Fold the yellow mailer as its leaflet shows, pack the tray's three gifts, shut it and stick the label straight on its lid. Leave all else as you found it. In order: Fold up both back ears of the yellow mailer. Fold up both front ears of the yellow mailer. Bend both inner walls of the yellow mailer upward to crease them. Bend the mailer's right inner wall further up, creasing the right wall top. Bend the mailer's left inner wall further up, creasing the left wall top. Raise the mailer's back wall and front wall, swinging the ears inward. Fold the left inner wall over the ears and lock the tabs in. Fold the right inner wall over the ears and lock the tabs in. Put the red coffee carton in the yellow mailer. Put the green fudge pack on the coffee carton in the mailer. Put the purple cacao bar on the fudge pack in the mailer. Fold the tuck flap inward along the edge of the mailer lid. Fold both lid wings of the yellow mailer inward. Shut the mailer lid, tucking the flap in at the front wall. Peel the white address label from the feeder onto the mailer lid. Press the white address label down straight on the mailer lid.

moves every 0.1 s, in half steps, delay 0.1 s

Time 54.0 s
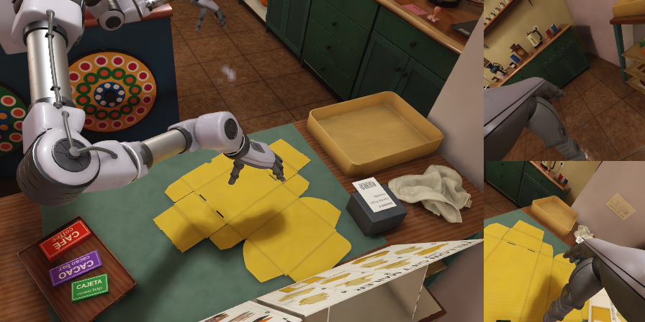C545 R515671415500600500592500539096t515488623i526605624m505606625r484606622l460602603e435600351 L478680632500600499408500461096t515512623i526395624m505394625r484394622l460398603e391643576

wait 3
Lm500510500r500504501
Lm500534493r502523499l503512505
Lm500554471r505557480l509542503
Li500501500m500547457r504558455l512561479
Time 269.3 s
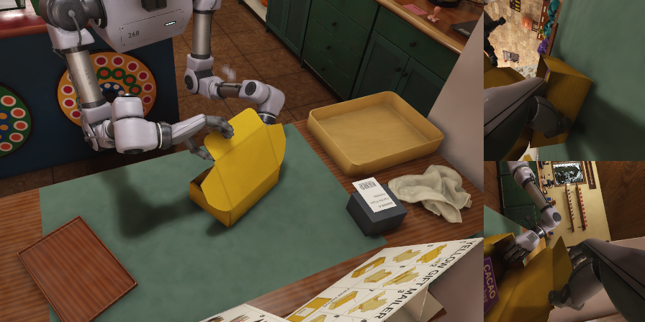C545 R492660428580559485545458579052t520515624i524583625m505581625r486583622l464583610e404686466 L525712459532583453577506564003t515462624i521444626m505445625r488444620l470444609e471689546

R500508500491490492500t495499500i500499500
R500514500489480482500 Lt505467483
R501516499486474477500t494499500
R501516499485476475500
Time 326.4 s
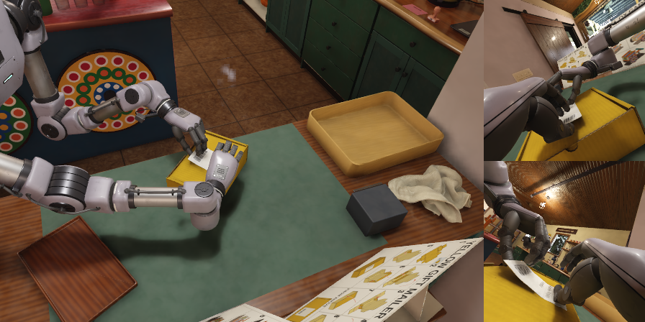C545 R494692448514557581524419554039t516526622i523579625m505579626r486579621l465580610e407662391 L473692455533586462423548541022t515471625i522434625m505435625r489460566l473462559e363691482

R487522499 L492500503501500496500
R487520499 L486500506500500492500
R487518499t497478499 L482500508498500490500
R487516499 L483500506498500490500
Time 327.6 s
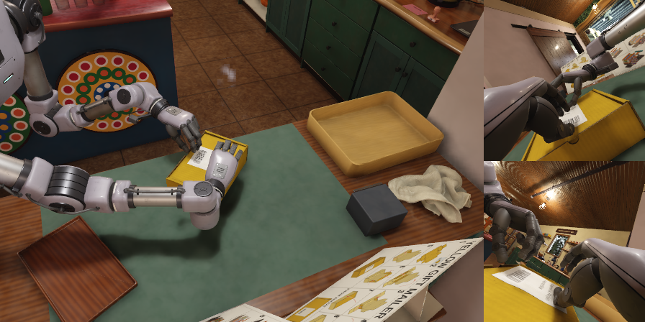C545 R494691449515557581523418553042t515522622i523579625m505579626r486579621l465580610e407663392 L470691458543582461429557541022t515471625i522434625m505435625r489460566l473462559e356691486

Rt501480500
L496504499
hold
hold
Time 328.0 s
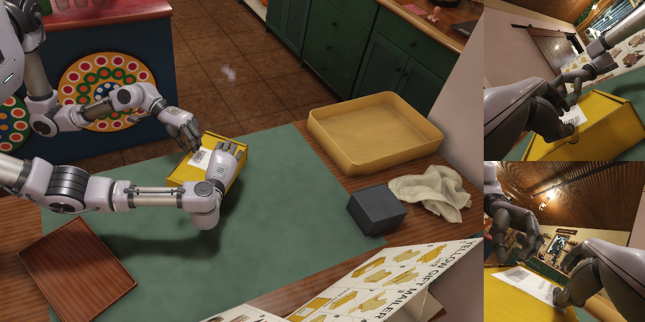C545 R494691449515557581523419553043t516522622i523579625m505579626r486579621l465580610e407663392 L470692458543582461429557541022t515471625i522434625m505435625r489460566l473462559e356691486

hold
L511492499494500489500
L528486499491502481500
R490520499 L540492501492500485500
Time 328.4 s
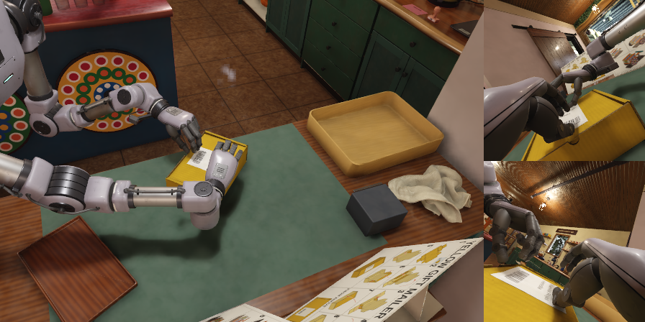C545 R494691448514557581523419553043t517522622i523579625m505579626r486579621l465580610e407663392 L472691457547578459432561540022t515471625i522435625m505435625r489460566l473462559e357691489

L541502500
L527514497
L510524498
L499526499
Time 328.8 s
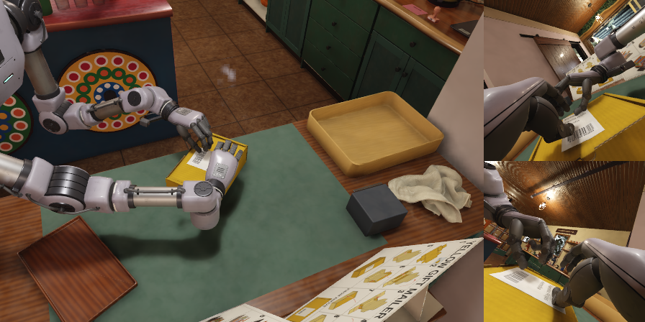C545 R494691448514557581523419553043t518521622i523579625m505579626r486579621l465580610e407663392 L480691457550575457435565538022t515471625i522435625m505435625r489460566l473462559e362691490

Rt498481500 L496524499
L496518499t500502500
Rt498482499 L494516500
Lt499506501
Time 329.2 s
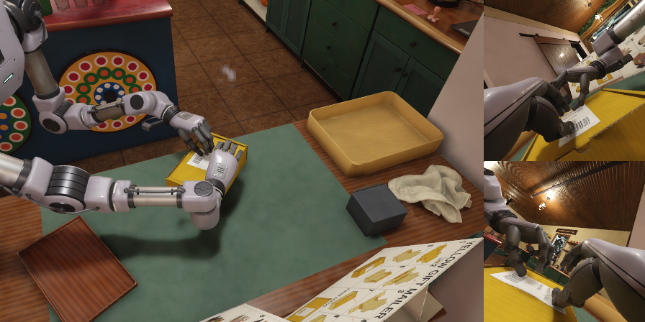C545 R494691449514557581523419553044t517521623i523579625m505579626r486579621l465580610e407663392 L480694457551575457435566538017t516467623i522435625m505435625r489460566l473462559e361691491

Rt498482499 Lt499508502
Lt498509502
Rt497481500 Lt498511502
Lt498512502
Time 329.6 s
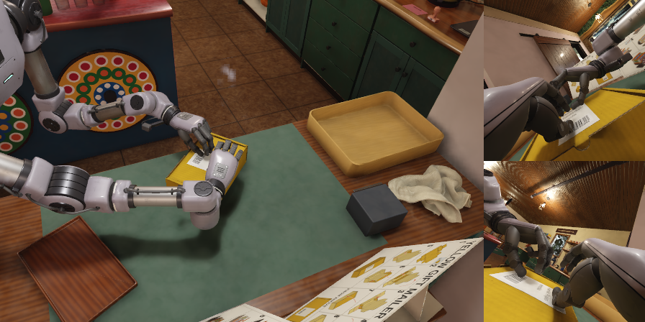C545 R494691449514557581523419553043t517521622i523579625m505579626r486579621l465580610e407663392 L480695457551575457435566538016t516466623i522435625m505435625r489460566l473462559e361691491

Lt498513502
L494510497t497513503
R489514498t497482499 Lt497514503
R489508498 Lt497515503
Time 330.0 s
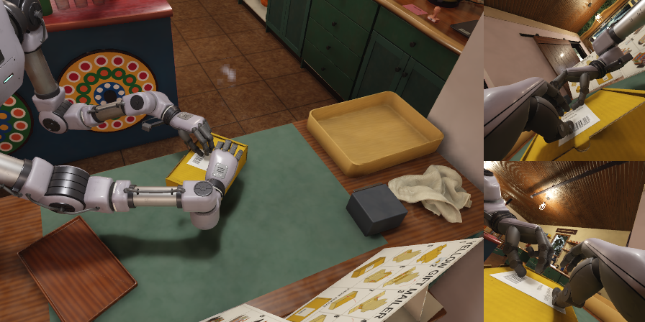C545 R494691449514557581524419553044t517521622i523579625m505579626r486579621l465580610e406663392 L480694457551575457435566538018t516467623i522435625m505435625r489460566l473462559e361691491

R491500498 Lt497516502
R493498496 Lt497517502
R494494497 Lt496518502
R494490497 Lt496519502
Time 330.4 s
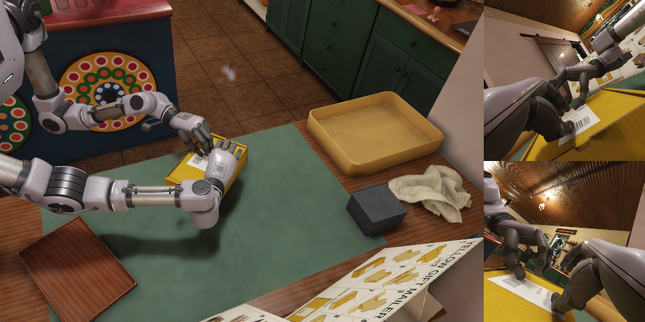C545 R493689448514557581524418553055t515510622i523579625m505579626r486579621l465580610e405664392 L480694457551575457435566537018t516467623i522435625m505435625r489460566l473462559e361691491

R496484499
R497482500t499497500 Lt496520502
R499488501t501507502 Lt496520503
Rt501510503 Lt496521503
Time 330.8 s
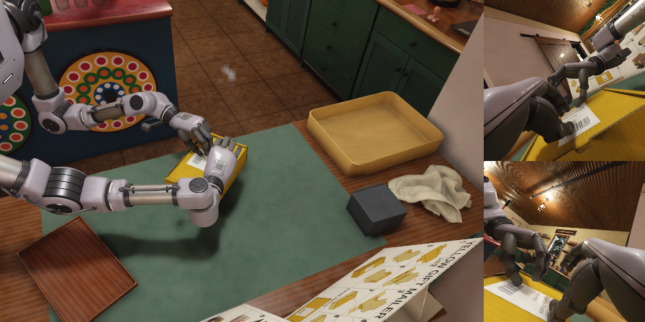C545 R493686448514556581524418552061t514504622i523579625m505579626r486579621l465580610e404665393 L480694457551575457435566537019t515469623i522435625m505435625r489460566l473462559e361691491

R497500500t501509502
Lt496522502
hold
Lt496523501
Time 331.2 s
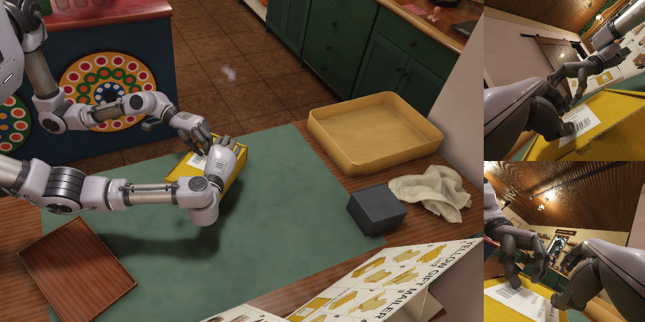C545 R493686448514556582524418552051t515514624i523579625m505579626r486579621l465580610e404665393 L480694457551575457435566537020t515469624i522435625m505435625r489460566l473462559e361691491

hold
Lt496524501
R496504502
hold
Lt496524501
hold
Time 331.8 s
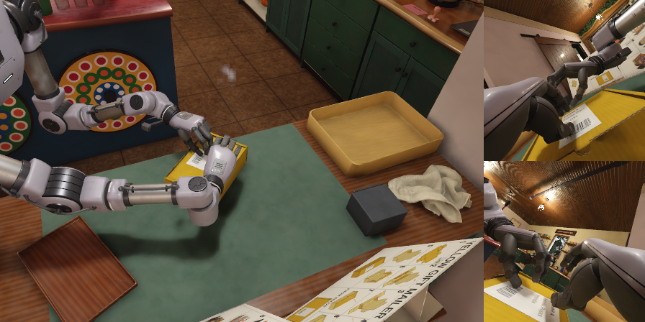C545 R493686448514556581524418552051t515514624i523579625m505579626r486579621l465580610e404665393 L480694457551574457435566537021t515471623i522435625m505435625r489460566l473462559e361691491

hold
R486504471500498500500 L496510499
R473506440500496500500 L494502497t496523502
R465508422500496500500 L493498496
R467506427500494500500 L496494496
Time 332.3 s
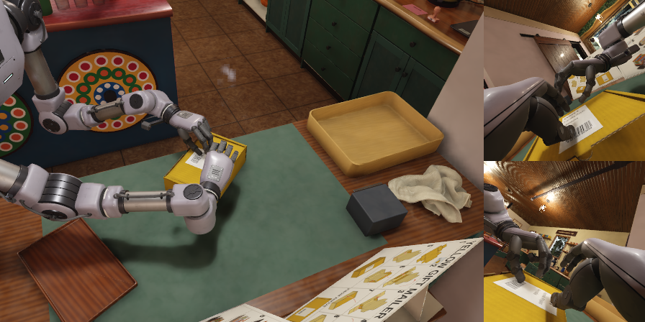C545 R489687439513556582522418553051t515514624i523579625m505579626r486579621l465580610e400669388 L479692457551575457435566538028t513477625i522435625m505435625r489460566l473462559e361691490

R478512453 L500492497t498515501
R491518481 L505492494t499511501
R499522499 L523496478t500505500
R500520500 L537502463t501500500
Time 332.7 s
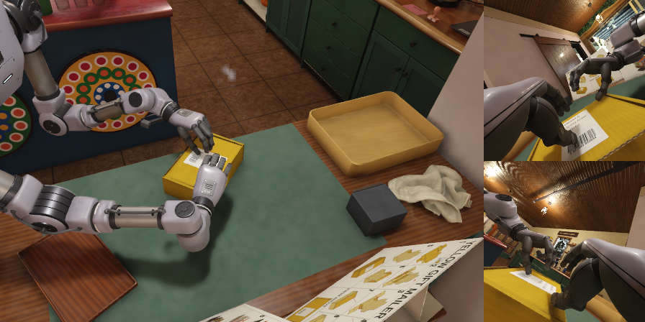C545 R486690433511556582521418553048t515516624i523579625m505579626r486579621l465580610e399671384 L482690454550575457434565538037t512487626i522435625m505435625r489460566l473462559e364691487

R501514499 L530512465t501496500
L513520482t501493500
Rt500494501 L500526497t501492499
R494508503t500493501 L497526500t501495499
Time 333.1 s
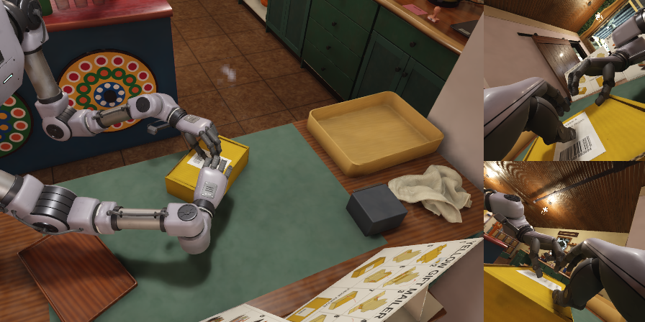C545 R486691432511556582521418553045t515519624i523579625m505579626r486579621l465580610e400670383 L485692451550575457434565538025t514475625i522435625m505435625r489460566l473462559e368690482

Rt500492501 L499522499t501499500
Rt500491501 L499516499
Rt500490501
Rt500489501 Lt500507501
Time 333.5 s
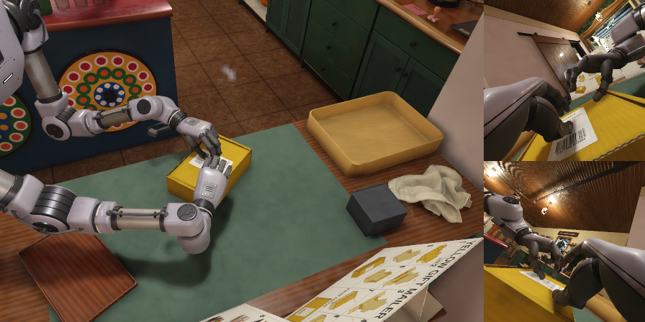C545 R486691432511556582521418553045t515519624i523579625m505579626r486579621l465580610e400670383 L486694451550575457435565538017t515467623i522435625m505435625r489460566l473462559e367690482

Rt500488500 L497510497t500509502
Rt500487500 Lt500510502
Rt500486500 Lt500511502
hold
R496510502t500485500 Lt500512502
Lt500513502
Rt500484500 Lt500513503
R494510500t500484500 Lt500514503
R494504500t499483500 L496504499
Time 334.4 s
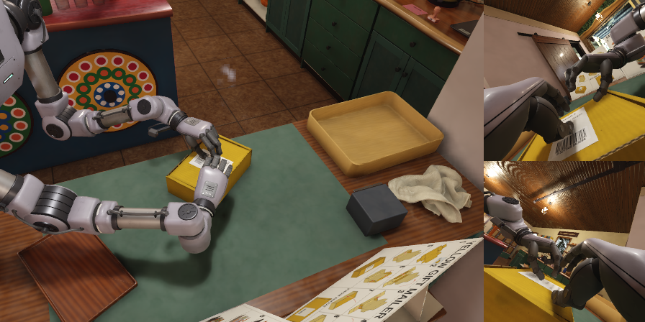C545 R487690432511556582521418553047t516517624i523579625m505579626r486579621l465580610e400670383 L486694451551575457435566538018t516468623i522435625m505435625r489460566l473462559e367690482

R494498500 L497498497t499515502
R494490500t499484499 L496494499
R496486499 L497490500t498513502
R496476499t498489499 L501488499t498510501
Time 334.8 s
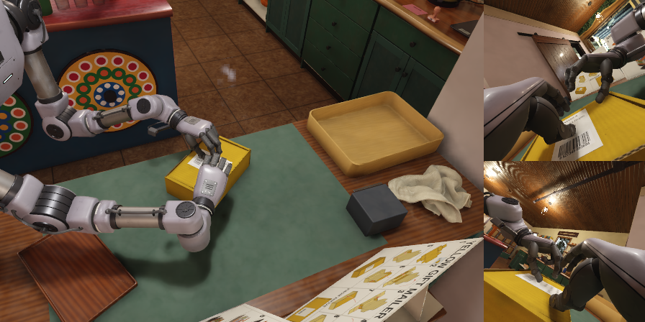C545 R486688432511556582522418553059t515506624i523579625m505579626r486579621l465580610e399671384 L486692450550575457434565538027t516477625i522435625m505435625r489460566l473462559e368690482

R495470493t499495500 L510486492t498506501
R486470477500502500500t500507501 L536492479t498502500
R477474457500504500500t500512501 L559498465t500494499
R472476447500504500500t500511500 L550508469t501491499
